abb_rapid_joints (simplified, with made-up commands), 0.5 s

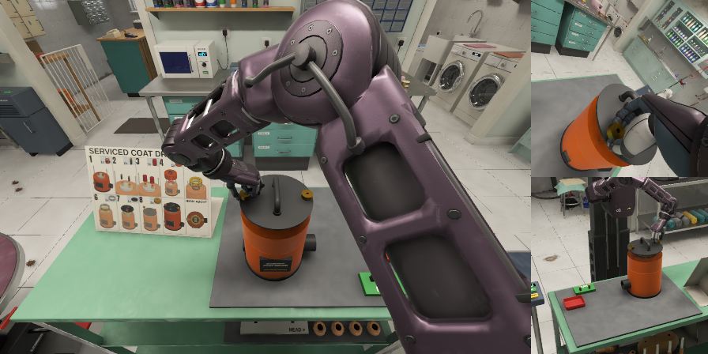R joints 127 -11 -137 84 117 -81 142, 494 14 282, 0 0 -100, 31 -95 0, 20, tips 12 23 104, 20 56 105, 5 56 105, -8 34 54, -18 33 48. Torso joints 744. Base. Camera 135 -7 653, 75 -6 -66, -8 -100 0
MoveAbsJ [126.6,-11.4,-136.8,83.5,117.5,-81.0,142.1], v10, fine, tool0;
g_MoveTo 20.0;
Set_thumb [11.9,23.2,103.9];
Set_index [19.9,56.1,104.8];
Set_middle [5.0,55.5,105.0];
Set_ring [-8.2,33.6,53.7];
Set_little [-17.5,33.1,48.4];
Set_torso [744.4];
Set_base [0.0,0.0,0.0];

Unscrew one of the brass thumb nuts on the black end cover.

MoveAbsJ [126.3,-1.6,-128.9,98.2,96.0,-75.1,132.0], v150, fine, tool0;
g_MoveTo 4.3;
Set_thumb [13.9,40.3,98.9];
Set_index [18.9,46.1,102.8];
Set_middle [5.3,45.6,101.5];
Set_ring [-8.2,33.6,49.8];
Set_little [-17.7,33.2,44.8];
Set_torso [743.4];
